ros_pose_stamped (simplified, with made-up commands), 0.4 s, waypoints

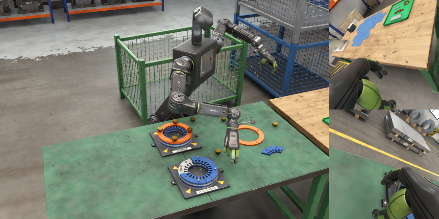R 505 -438 86, -2 -1 -100, 47 -88 0, 58, tips 15 10 124, 24 84 126, 6 83 126, -10 40 66, -21 40 59. L 344 486 168, 1 1 -100, -99 -16 -1, 58, tips 15 -10 124, 24 -84 126, 7 -83 125, -10 -40 66, -21 -40 59. Base. Camera 977 -1740 1217, -48 70 -53, 83 56 -1
right_pose: {position: {x: 0.5051, y: -0.4382, z: 0.0864}, orientation: {x: 0.971, y: 0.241, z: -0.009, w: 0.001}}
right_gripper: {position: 0.0584}
right_thumb: {thumb_x: 0.0152, thumb_y: 0.0101, thumb_z: 0.1244}
right_index: {index_x: 0.0240, index_y: 0.0836, index_z: 0.1256}
right_middle: {middle_x: 0.0063, middle_y: 0.0832, middle_z: 0.1258}
right_ring: {ring_x: -0.0099, ring_y: 0.0399, ring_z: 0.0657}
right_little: {little_x: -0.0215, little_y: 0.0395, little_z: 0.0590}
left_pose: {position: {x: 0.3443, y: 0.4858, z: 0.1684}, orientation: {x: -0.761, y: 0.649, z: 0.001, w: 0.008}}
left_gripper: {position: 0.0585}
left_thumb: {thumb_x: 0.0152, thumb_y: -0.0100, thumb_z: 0.1244}
left_index: {index_x: 0.0241, index_y: -0.0835, index_z: 0.1256}
left_middle: {middle_x: 0.0068, middle_y: -0.0834, middle_z: 0.1254}
left_ring: {ring_x: -0.0100, ring_y: -0.0399, ring_z: 0.0658}
left_little: {little_x: -0.0211, little_y: -0.0396, little_z: 0.0593}
base: {forward: 0.0000, left: 0.0000, turn_left: 0.000}

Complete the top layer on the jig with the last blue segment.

right_pose: {position: {x: 0.5658, y: -0.3086, z: 0.0759}, orientation: {x: 0.942, y: 0.335, z: -0.003, w: 0.004}}
right_gripper: {position: 0.0582}
right_thumb: {thumb_x: 0.0153, thumb_y: 0.0097, thumb_z: 0.1244}
right_index: {index_x: 0.0240, index_y: 0.0845, index_z: 0.1256}
right_middle: {middle_x: 0.0063, middle_y: 0.0830, middle_z: 0.1257}
right_ring: {ring_x: -0.0100, ring_y: 0.0399, ring_z: 0.0658}
right_little: {little_x: -0.0213, little_y: 0.0395, little_z: 0.0590}
left_pose: {position: {x: 0.3445, y: 0.4860, z: 0.1682}, orientation: {x: -0.760, y: 0.649, z: 0.000, w: 0.007}}
left_gripper: {position: 0.0584}
left_thumb: {thumb_x: 0.0152, thumb_y: -0.0094, thumb_z: 0.1244}
left_index: {index_x: 0.0240, index_y: -0.0841, index_z: 0.1255}
left_middle: {middle_x: 0.0068, middle_y: -0.0840, middle_z: 0.1254}
left_ring: {ring_x: -0.0100, ring_y: -0.0400, ring_z: 0.0656}
left_little: {little_x: -0.0208, little_y: -0.0397, little_z: 0.0593}
base: {forward: 0.0000, left: 0.0001, turn_left: 0.000}
